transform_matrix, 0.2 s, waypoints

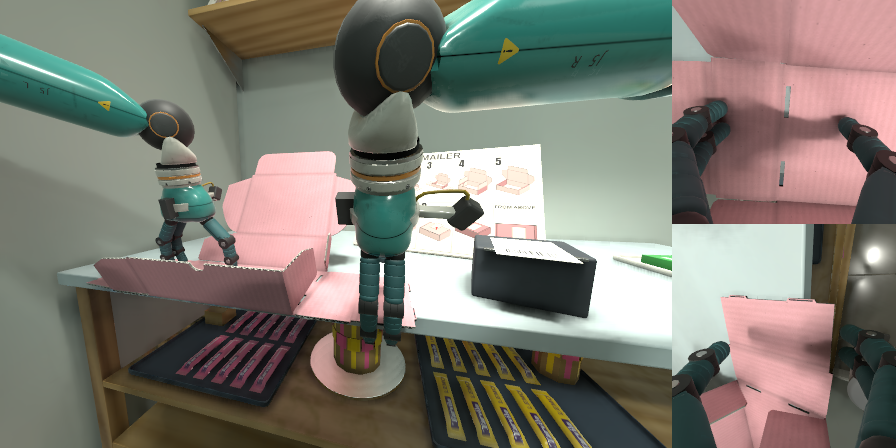R 459 30 831, 47 1 -88, -88 -2 -47, 104, tips 0 -61 145, 12 60 147, -12 61 146. L 514 360 820, 23 3 -97, 2 -100 -2, 104, tips 0 61 146, 12 -60 147, -12 -60 147. Base. Head 14 8. Camera 181 22 950, 96 24 -14, 24 -97 0
right matrix: 0.024 -0.882 0.471 0.459 -1.000 -0.022 0.010 0.030 0.001 -0.471 -0.882 0.831; gripper: 0.104; thumb: 0.000 -0.061 0.145; index: 0.012 0.060 0.147; middle: -0.012 0.061 0.146
left matrix: 0.974 0.024 0.226 0.514 0.018 -0.999 0.028 0.360 0.227 -0.023 -0.974 0.820; gripper: 0.104; thumb: 0.000 0.061 0.146; index: 0.012 -0.060 0.147; middle: -0.012 -0.060 0.147
base: 0.000 0.000 0.000
head: 0.244 0.140

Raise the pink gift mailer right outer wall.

right matrix: 0.024 -0.883 0.468 0.460 -1.000 -0.022 0.010 0.031 0.001 -0.469 -0.883 0.818; gripper: 0.083; thumb: 0.000 -0.044 0.147; index: 0.012 0.046 0.149; middle: -0.012 0.047 0.148
left matrix: 0.978 0.026 0.209 0.513 0.013 -0.998 0.063 0.361 0.210 -0.059 -0.976 0.801; gripper: 0.106; thumb: 0.000 0.065 0.145; middle: -0.012 -0.057 0.148
